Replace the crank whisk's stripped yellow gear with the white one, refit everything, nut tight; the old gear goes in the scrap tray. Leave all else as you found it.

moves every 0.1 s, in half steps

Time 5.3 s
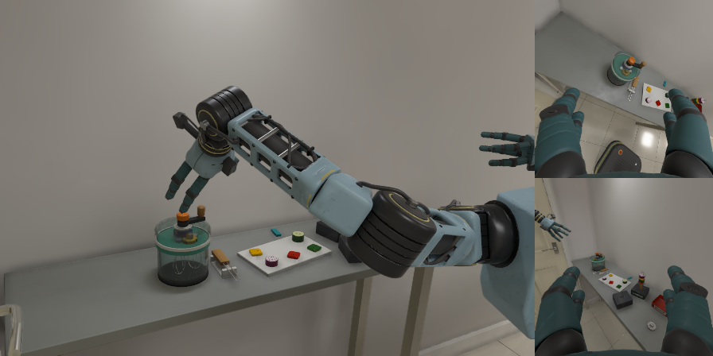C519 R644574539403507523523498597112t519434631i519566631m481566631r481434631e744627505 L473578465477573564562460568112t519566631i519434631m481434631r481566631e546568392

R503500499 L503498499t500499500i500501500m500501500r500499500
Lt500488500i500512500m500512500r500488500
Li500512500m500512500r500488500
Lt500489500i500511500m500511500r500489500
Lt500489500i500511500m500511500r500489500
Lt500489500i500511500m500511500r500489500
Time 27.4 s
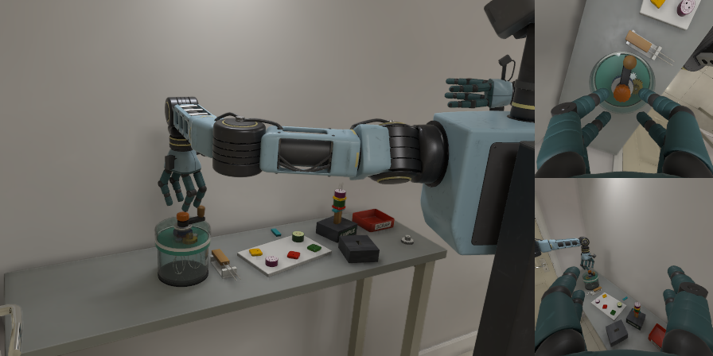C519 R619542550404507527527498596112t519434631i519566631m481566631r481434631e717595511 L455611518500600500578500438037t519527631i519473631m481474631r481526631e491556450

L498500504500552500500
L499500502500544500500
L500502500500532500500
L503500499500518500500
L503500499
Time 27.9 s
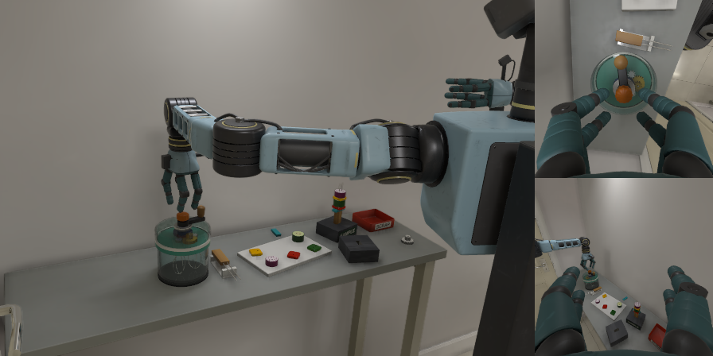C519 R619542550404507527527498596112t519434631i519566631m481566631r481434631e717595511 L454611519500600500560500420037t519527631i519473631m481474631r481526631e491557451

hold
hold
hold
L503508499t500495500i500506500m500505500r500495500
L505518498
L505530498t500495500
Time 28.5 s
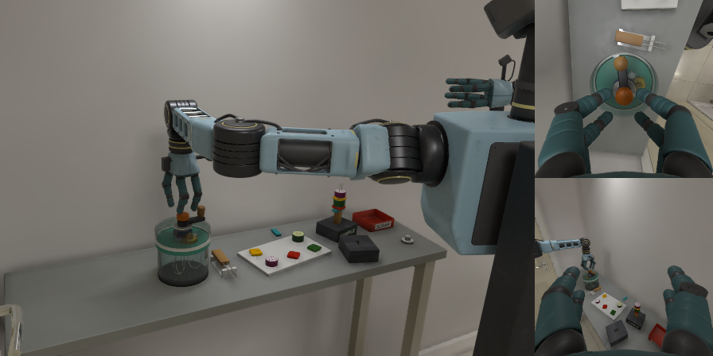C519 R619542550404507527527498596112t519434631i519566631m481566631r481434631e717595511 L454613519500600500559500420030t519523631i519477631m481477631r481523631e491557452

L505534498t500494500i500506500m500504500r500496500
L503532499t500495500i500506500m500504500r500496500
L503528499t500494500i500506500m500504500r500496500
L503516499502498501500t499494500i500506500m500504500r500496500
Lt499494500i500506500m500504500r500496500
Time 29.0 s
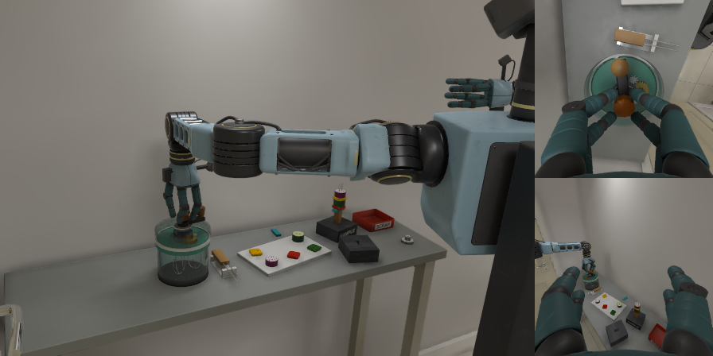C519 R619542550404507527527498596112t519434631i519566631m481566631r481434631e717595511 L454620519500600500560500420012t519514631i519485631m481483631r481517631e491558452

L502500496t500494500i500506500m500504500r500496500
Lt500494500i500506500m500504501r500496501
Lt500496500i500506500m500504501r500496501
L501500498500498500500t500500499i500506499m500505500r500495500
L501500498t500501499i500506499m500506499r500494499
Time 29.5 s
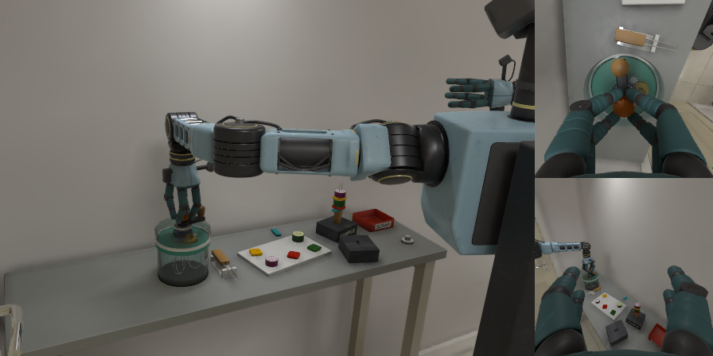C519 R619542550404507527527498596112t519434631i519566631m481566631r481434631e717595511 L454620519500600500560500420002t519510632i519491632m481487632r481513632e491557452

Lt500497499i500503499m500503499r500497499
Lt500493498i500507497m500507497r500493497
L504498497500498500500t500491497i500510495m500510496r500489495
L503500499500490500500
L503502499500476500500m500509496r500491496
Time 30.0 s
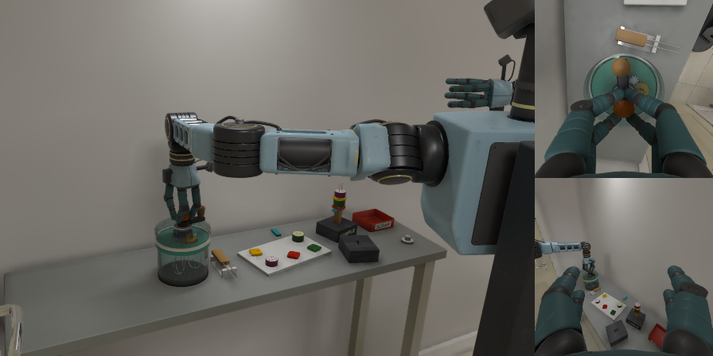C519 R619542550404507527527498596112t519434631i519566631m481566631r481434631e717595511 L454620519500600500563500423000t519507631i519494631m481490631r481510631e491558452

L503500499500440500500
L504500497500402500500
L504500497500374500500t500494497i500510495m500509496r500490496
L504500497500364500500t500493497i500511494m500511495r500489495
L503500499500362500500t500492497i500513494m500512495r500488495
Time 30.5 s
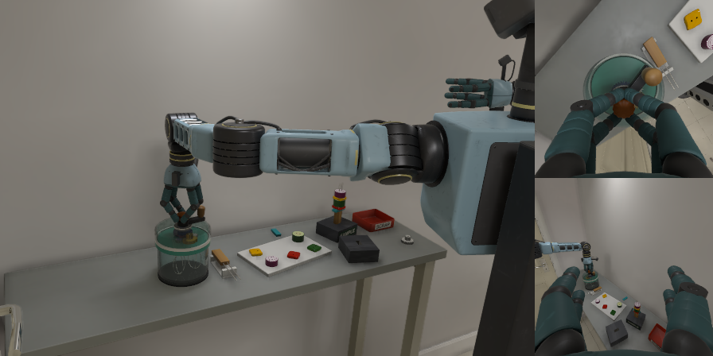C519 R619542550404507527527498596112t519434631i519566631m481566631r481434631e717595511 L454620519500600500599500489000t519506630i519494630m481490630r481509630e491558452

L503498499500360500500
L503498499500360500500
L504498497500360500500
L504498497500360500500
L504498497500360500500
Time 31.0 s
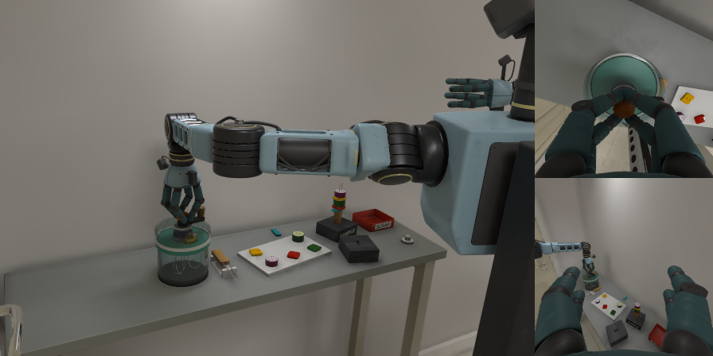C519 R619542550404507527527498596112t519434631i519566631m481566631r481434631e717595511 L454620519500600500568500573000t520504630i519495630m481491630r481509630e491558452

L503498499500360500500
L503498499500362500500
L504498500499362502500
L504498500499360502500
L504498500500360500500
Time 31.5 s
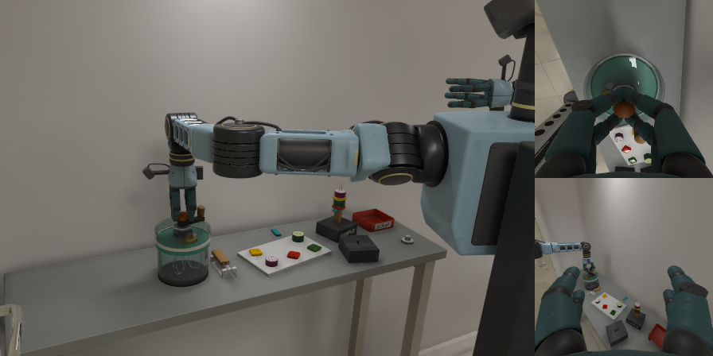C519 R619542550404507527527498596112t519434631i519566631m481566631r481434631e717595511 L454620519500600499472500596000t520504630i519495630m481491630r481509630e491558452

L503498499502360501500
L503498499500360500500
L503498499500360500500
L503498499500360500500
L503498499500360500500
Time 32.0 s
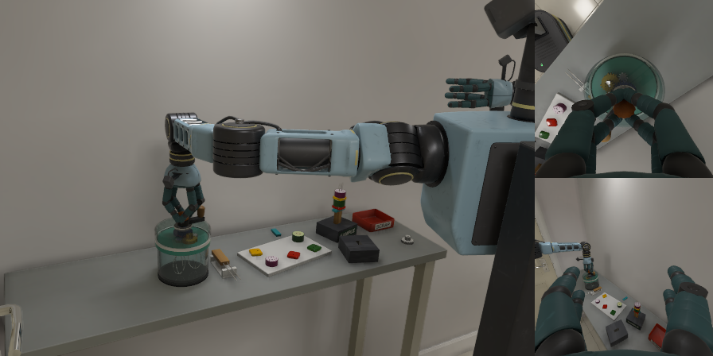C519 R619542550404507527527498596112t519434631i519566631m481566631r481434631e717595511 L454620519500600500401500514000t520504630i519496630m481491630r481509630e491558452

L503498499500360500500
L503498499500362500500
L503498499500362500500
L503498499500360500500
L501498498500360500500
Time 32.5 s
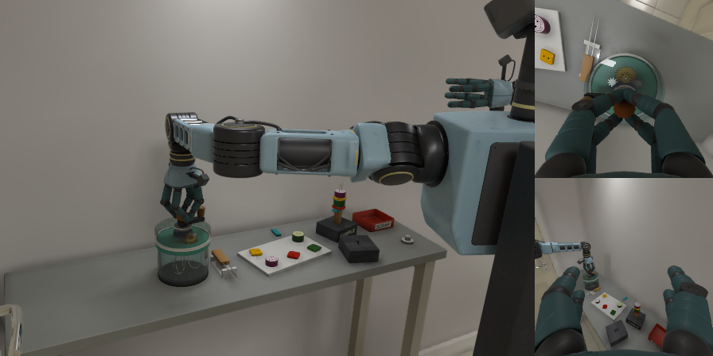C519 R619542550404507527527498596112t519434631i519566631m481566631r481434631e717595511 L455620519500600500437500422000t520504630i519496630m481491630r481509630e491558452

L501498498500360500500
L501498498500360500500
L501498498500368500500
L501498498500406500500
hold
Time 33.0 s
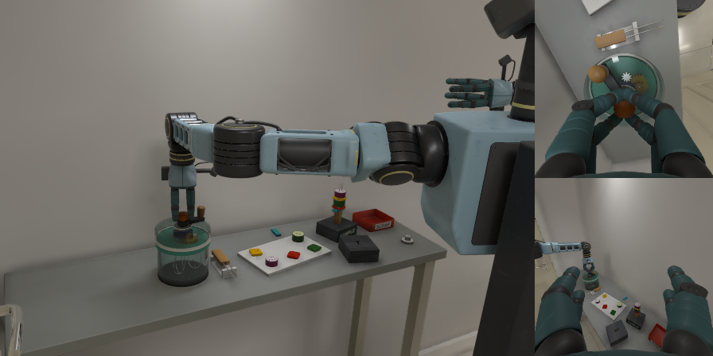C519 R619542550404507527527498596112t519434631i519566631m481566631r481434631e717595511 L454620519500600500522500402000t520504630i519496630m481491630r481509630e491558452

hold
L504498497t499497499i500507497m500507497r500492497
hold
hold
Lt500504500m500498500
Lt500503499i500505498r500495498
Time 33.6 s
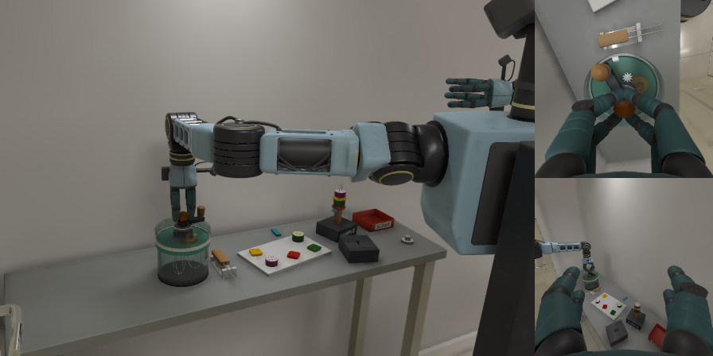C519 R619542550404507527527498596112t519434631i519566631m481566631r481434631e717595511 L454620519500600500525500403000t519505630i519495630m481491630r481509631e491558452

Lt500503499m500498500
Lt500503499m500498500
Lt500503499m500498500r500494498
Lt500504499i500506497
Lt500506501i500504498m500498499r500496498
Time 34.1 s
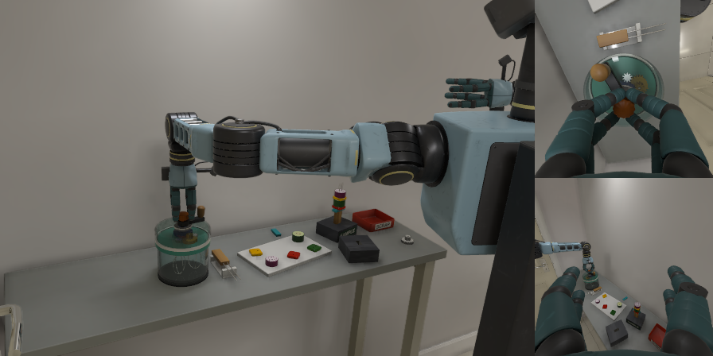C519 R619542550404507527527498596112t519434631i519566631m481566631r481434631e717595511 L454620519500600500525500403000t520511629i519495631m481486631r481510631e491558452

hold
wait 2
Lt500503501i500503499m500498500r500497499
Lt500501500i500501499m500499500r500499499
L501500498i500499500r500501500
Lt500502499i500497500m500498500r500503500
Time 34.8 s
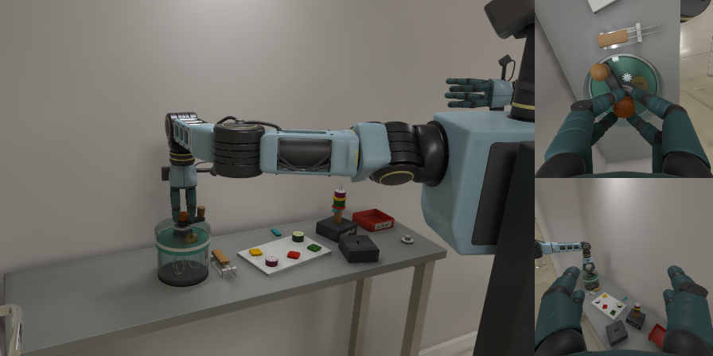C519 R619542550404507527527498596112t519434631i519566631m481566631r481434631e717595511 L454620519500600500525500403007t520516630i519494631m481484630r481511630e491558452

L501500498500506500500t500499500i500497500m500500501
L501500498500516500500m500501500
L501496498500556500500t500498500m500501500
L502492496500596500500r500501500
L502488496502628501500i500498500
